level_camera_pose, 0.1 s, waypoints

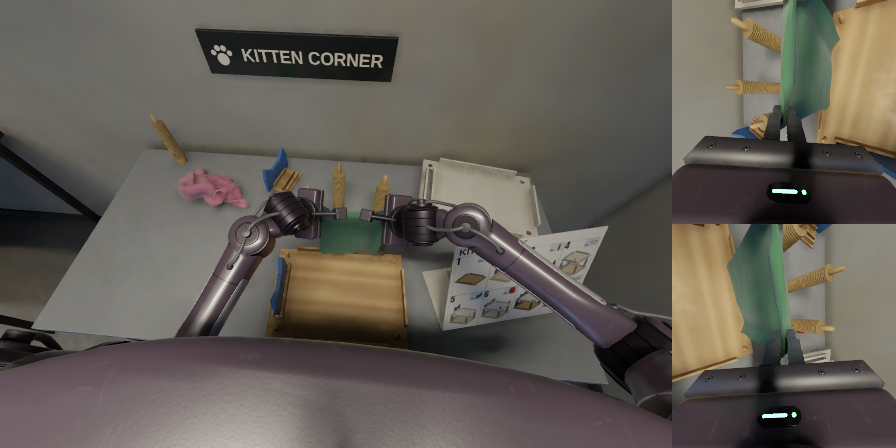R 116 593 381, -20 79 58, 8 -57 82, 9. L -32 592 395, 29 79 53, -8 57 -81, 8. Base. Camera 878, 0 85 52, 100 0 0
R529648345480579558508443582009 L492648349529579553492557419008 B500500500

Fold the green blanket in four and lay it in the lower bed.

R529648345480579558507443582007 L492648349529579553492558419005
